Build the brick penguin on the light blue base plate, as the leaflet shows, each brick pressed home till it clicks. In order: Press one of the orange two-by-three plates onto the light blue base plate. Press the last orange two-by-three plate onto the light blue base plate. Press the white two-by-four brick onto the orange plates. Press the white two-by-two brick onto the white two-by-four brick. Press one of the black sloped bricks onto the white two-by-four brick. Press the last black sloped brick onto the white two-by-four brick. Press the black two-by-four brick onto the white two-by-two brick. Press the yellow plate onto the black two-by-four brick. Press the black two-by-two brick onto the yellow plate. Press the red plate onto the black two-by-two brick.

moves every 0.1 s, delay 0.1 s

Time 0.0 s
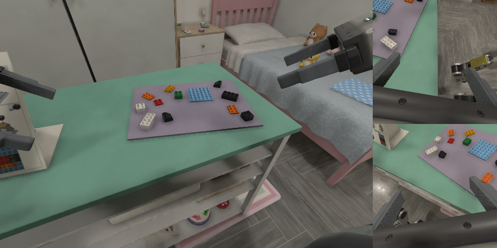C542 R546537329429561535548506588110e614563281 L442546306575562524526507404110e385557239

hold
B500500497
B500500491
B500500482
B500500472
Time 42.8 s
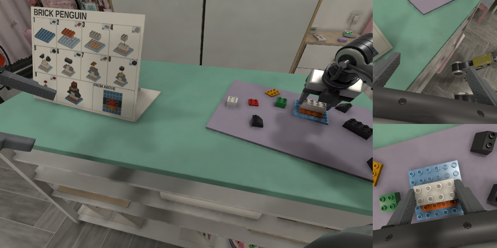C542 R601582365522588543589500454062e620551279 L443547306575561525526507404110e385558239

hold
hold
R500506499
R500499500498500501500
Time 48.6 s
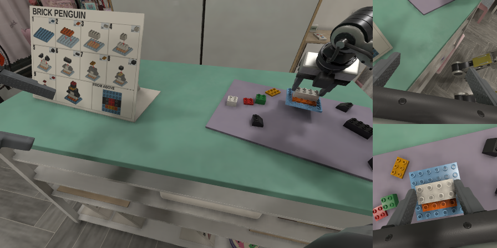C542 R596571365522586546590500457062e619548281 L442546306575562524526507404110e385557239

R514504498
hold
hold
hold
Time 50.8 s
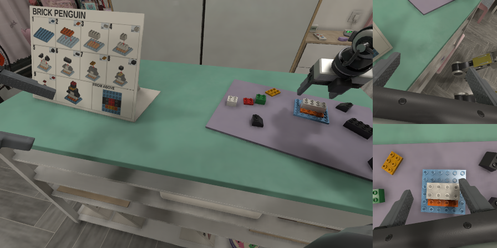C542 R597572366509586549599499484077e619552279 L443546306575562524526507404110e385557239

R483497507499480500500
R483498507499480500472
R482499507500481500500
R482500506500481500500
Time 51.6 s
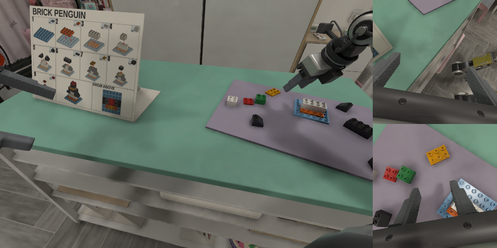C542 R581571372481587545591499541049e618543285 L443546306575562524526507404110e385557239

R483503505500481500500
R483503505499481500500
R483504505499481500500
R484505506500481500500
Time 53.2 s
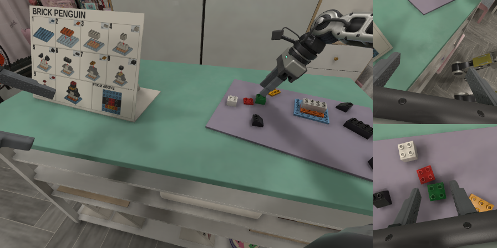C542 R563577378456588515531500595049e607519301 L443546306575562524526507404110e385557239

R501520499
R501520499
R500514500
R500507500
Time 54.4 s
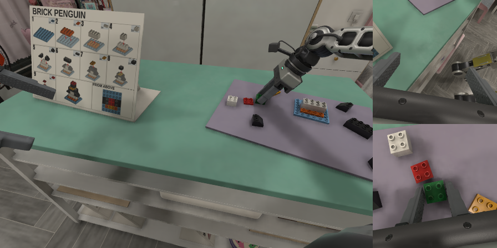C542 R563585378456588515532500595030e607520302 L443546306575562524526507404110e385557239

R501499499
R505492498
R513485496
R528488493500505500500
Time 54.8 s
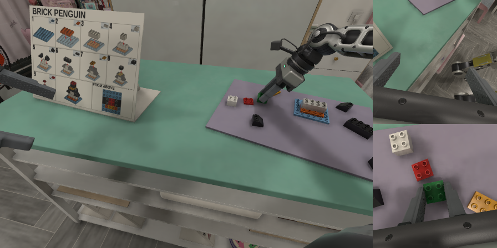C542 R566582377456588515532500595030e609521300 L443546306575562524526507404110e385557239

R539495490500510500500
R533505491500511500500
R520511495499509500500
R509511498499505499500
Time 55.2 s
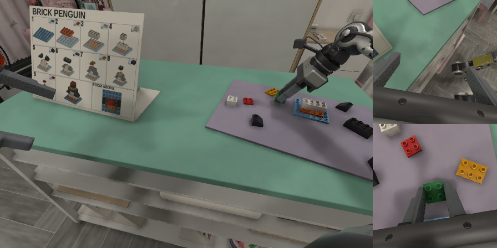C542 R578582373458588521544500590030e615529292 L442546306575562524526507404110e385557239

R503509499
hold
R500502500
hold
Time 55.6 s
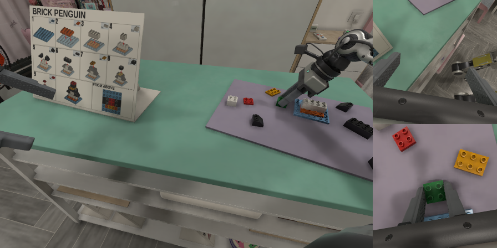C542 R580585373459589521546500589030e616531291 L443546306575562524526507404110e385557239

hold
R500500500500500500515
hold
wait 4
R500494500
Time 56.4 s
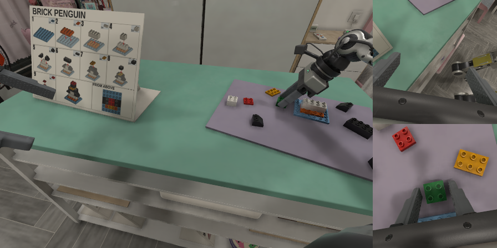C542 R580585373459589521546500589045e616531291 L443546306575562524526507404110e385557239

R500484500
R490477501500499501504
R475475501501497501500
R462479502501496501500
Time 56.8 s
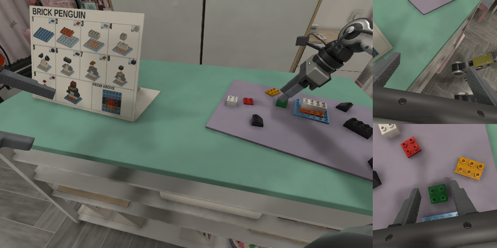C542 R575576373458588521544500590049e615528292 L443546306575562524526507404110e385557239

R456486502500495501500e489479514
R454494502500495501500
R453499502500495501500
R454502502500495501500
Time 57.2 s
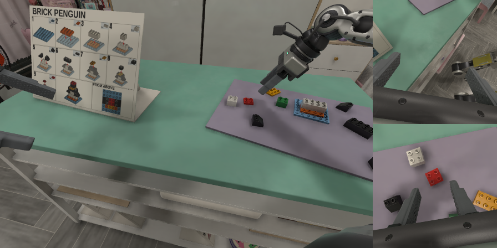C542 R555573374455588518538500593049e609519299 L443546306575562524526507404110e385557239

R457505502501495501500
R464507501501496501500
R474508501501496501500
R485507501
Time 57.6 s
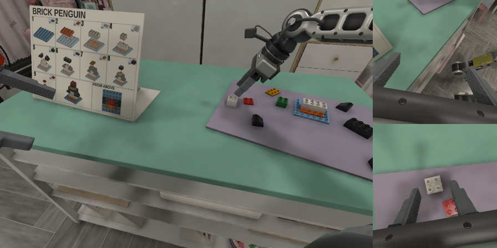C542 R539576375454587516531500595049e602514306 L443546306575562524526507404110e385557239

R494503501500499501500
hold
hold
R501500500
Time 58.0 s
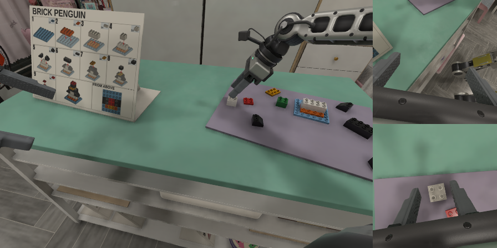C542 R538576375453587515531500595049e601513307 L443546306575562524526507404110e385557239

hold
hold
R501500500
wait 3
R501511500
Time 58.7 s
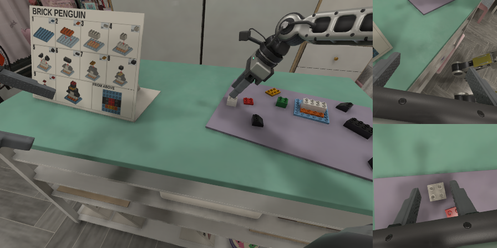C542 R538576375453587515531500595049e601514306 L443546306575562524526507404110e385557239

R501522499
R501522499
R500514500
R500507500
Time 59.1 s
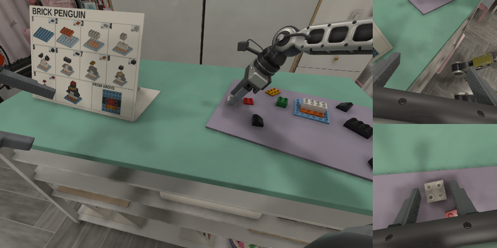C542 R539584375453587515531500595049e601515307 L443546306575562524526507404110e385557239

hold
hold
R500500500500501500486
hold
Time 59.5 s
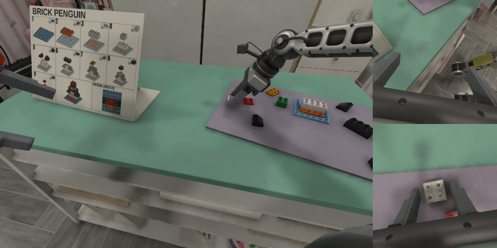C542 R539585375453587515531500595036e601516308 L443546306575562524526507404110e385557239

hold
hold
R500500500500500500465
hold
R501498500
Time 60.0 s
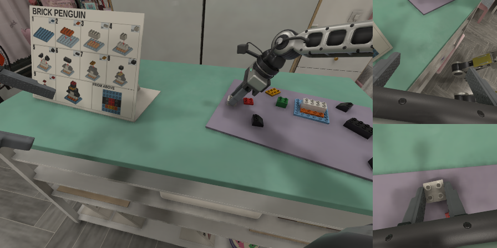C542 R539585375453587516531500595030e601516308 L443546306575562524526507404110e385557239

R505490499
R512481498
R527478495500501500500
R541480492500503500500e526516475
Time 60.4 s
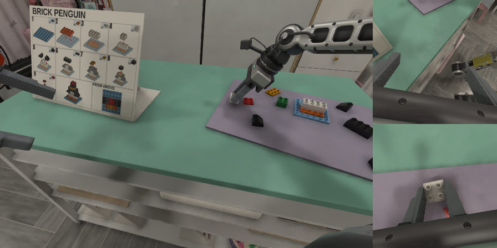C542 R541581374453587516532500595030e603515305 L443546306575562524526507404110e385557239

R548484491500503500500e527525473
R550488491500503500500
R551491491499504499500
R552493491499504499500
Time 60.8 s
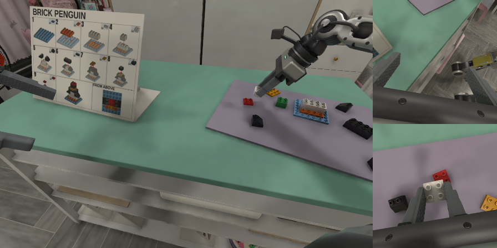C542 R563573370453586519536500593030e616529292 L443547306575562524526507404110e385558239

R553495491500503500500
R552498491500503500500
R550501491500504499500
R547503492499504499500
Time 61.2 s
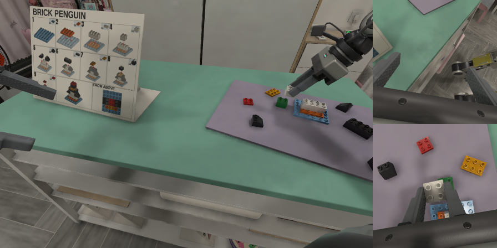C542 R583571367454586521541500591030e618539286 L442547306575562524526507404110e385557239

R537505494499503499500
R525506496500502499500
R513504498
R505502499500501500500
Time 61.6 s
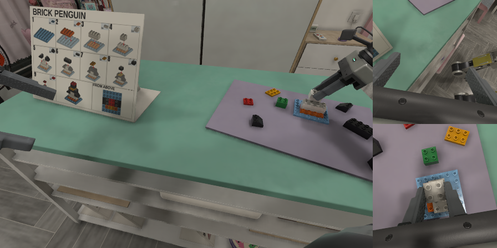C542 R599574364456587523545500589030e619546283 L443547306575562524526507404110e385557239

hold
R500500500
hold
R500503500
R501507500
